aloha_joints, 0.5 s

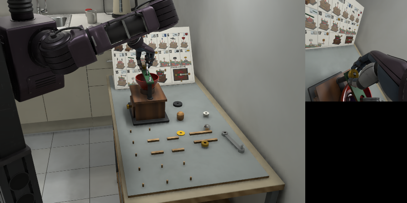R joints 108 26 -115 113 60 -72 102, 509 -34 206, -1 0 -100, 99 -10 -1, 19, tips 13 22 104, 20 54 105, 4 54 105, -8 34 51, -17 33 45. Torso joints 687. Base. Camera -318 -889 656, 63 62 -46, 70 -72 0
[1.889, 0.450, -2.010, 1.972, 1.053, -1.249, 1.773, 0.24, 0.013, 0.022, 0.104, 0.020, 0.054, 0.105, 0.004, 0.054, 0.105, -0.008, 0.034, 0.051, -0.017, 0.033, 0.045, 0.687, 0.000, 0.000, 0.000]

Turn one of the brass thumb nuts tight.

[2.066, 0.134, -2.247, 1.775, 1.469, -1.346, 2.329, 0.06, 0.016, 0.033, 0.101, 0.018, 0.046, 0.102, 0.005, 0.048, 0.103, -0.008, 0.034, 0.048, -0.018, 0.034, 0.043, 0.687, 0.000, 0.000, 0.000]
